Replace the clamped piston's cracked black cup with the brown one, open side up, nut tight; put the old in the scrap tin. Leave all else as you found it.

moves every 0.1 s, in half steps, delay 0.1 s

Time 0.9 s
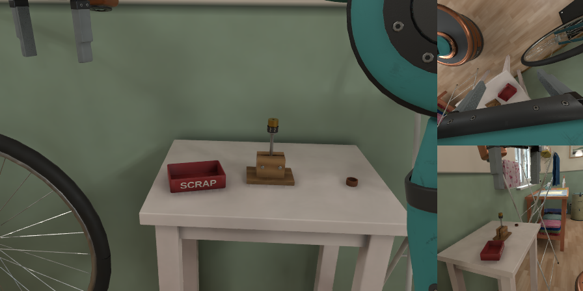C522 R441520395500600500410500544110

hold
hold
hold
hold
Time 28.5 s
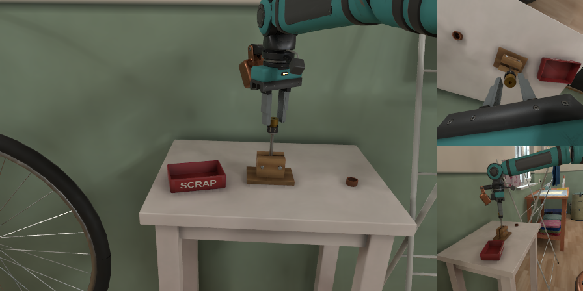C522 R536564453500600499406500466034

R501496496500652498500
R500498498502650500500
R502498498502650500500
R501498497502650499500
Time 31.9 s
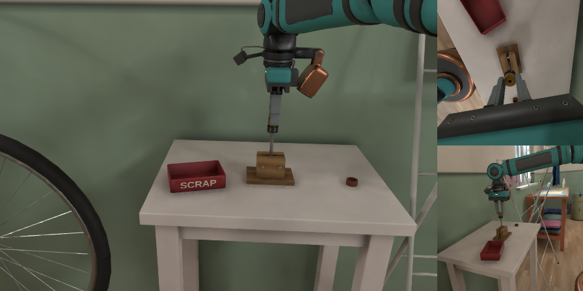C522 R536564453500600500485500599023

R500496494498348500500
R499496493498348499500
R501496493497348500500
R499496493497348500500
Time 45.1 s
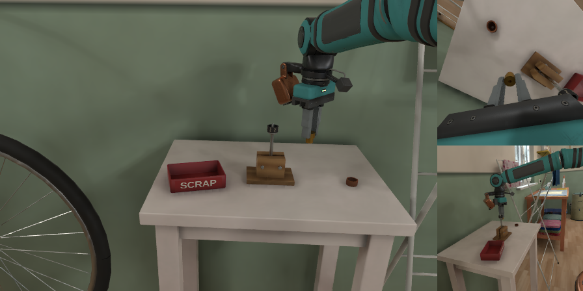C522 R561577463500600500422500437023

R532576510500586500500
R523566506501552498500
R512542502
hold
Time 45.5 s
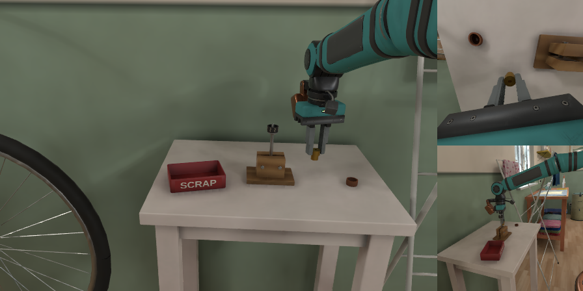C522 R566590464500600499402500479023

hold
hold
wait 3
R500506498
R500516498
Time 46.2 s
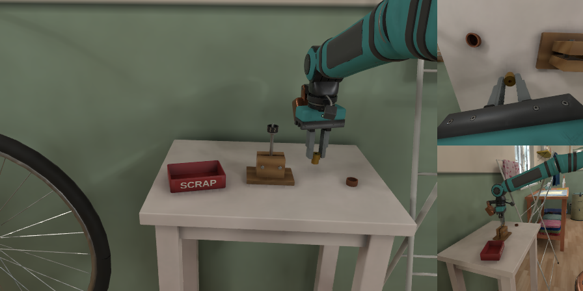C522 R566591464501600500402500480023

R502524500
R502526500
hold
R500508498
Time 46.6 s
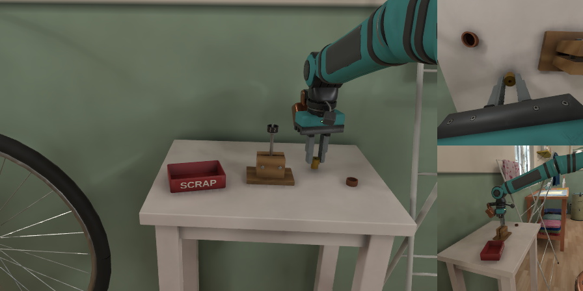C522 R566596465501600499402500480023

hold
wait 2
R500498498
R500502498
R500506498
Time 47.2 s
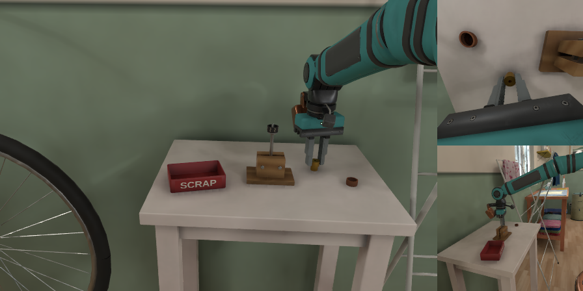C522 R566596465501600500402500480023

R500508498
R500496498
hold
hold
hold
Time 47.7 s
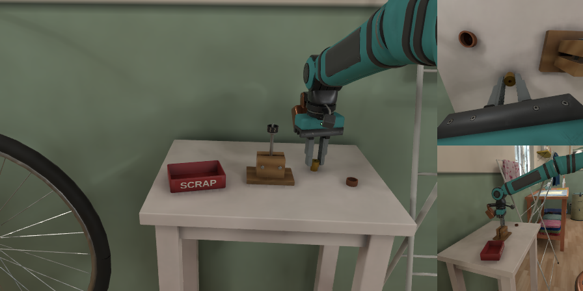C522 R566596465501600499402500480023

hold
hold
R502496498500500500524
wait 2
R500498498
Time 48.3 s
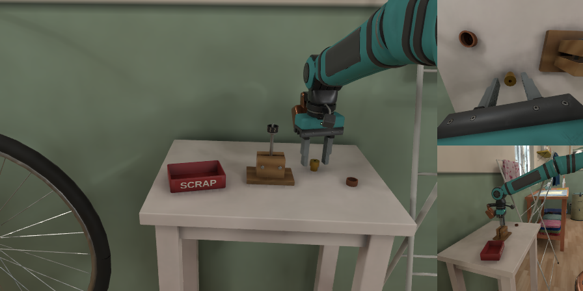C522 R566596465501600499402500480047

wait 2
R501476496
R501452496500500500504
R497418495
R491392492
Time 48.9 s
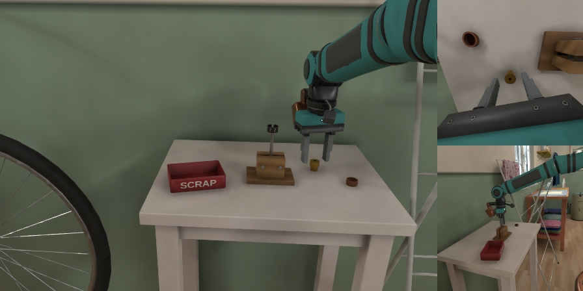C522 R566591465501600499402500480051

R481376484
R470372476504500501500
R459386469513500505500
R454406466525500507500
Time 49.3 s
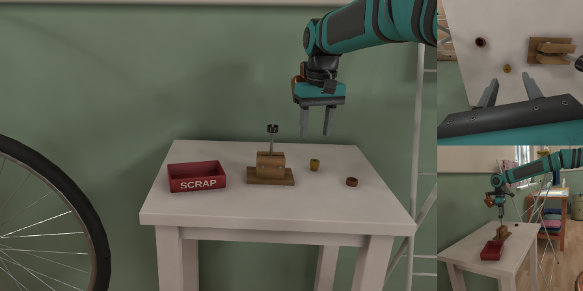C522 R563574463500600500402501480051

R455428468537500510500
R459444469545500509500
R461458472547500510500
R459464471549500510500
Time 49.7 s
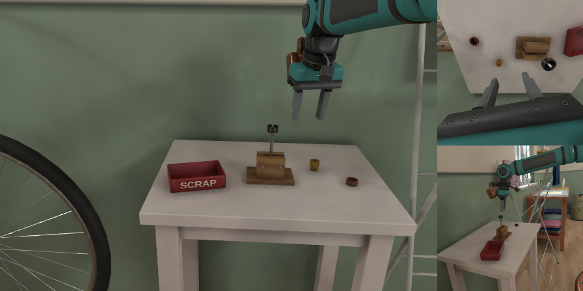C522 R556563458496598520402500480051

R455472470549500510500
R455476468549500510500
R453482468549500510500
R451486470549500512500
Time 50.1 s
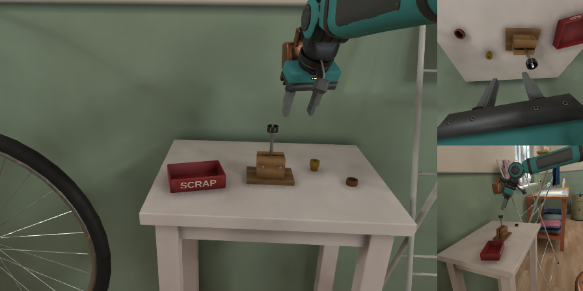C522 R548558453491587548402500480051

R449494471547500512500
R448502473543500511500
R455510481531500506500
R466516489520500504500
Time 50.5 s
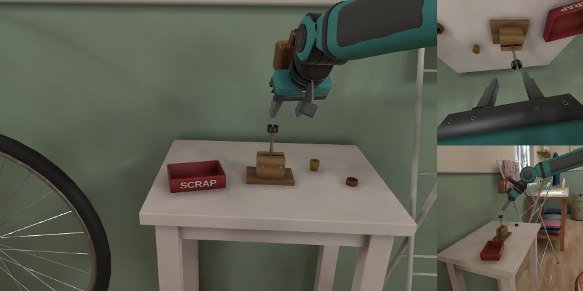C522 R540558449486573567402500480051

R478514496510500502500
hold
R496500497
R499498496
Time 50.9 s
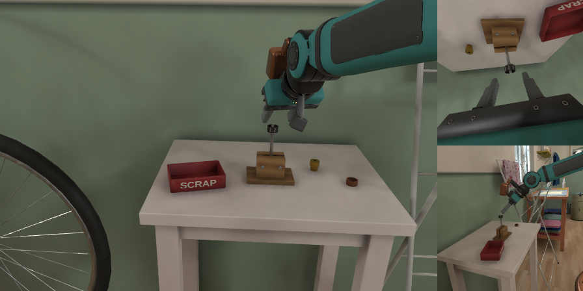C522 R537560449486570570402500480051

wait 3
R499506506
R497514514
R495524524
R493526525
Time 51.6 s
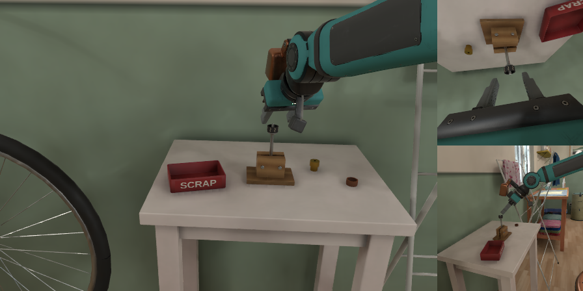C522 R537562450486570570402500480051

R493526525
R494522521
R497514514
hold
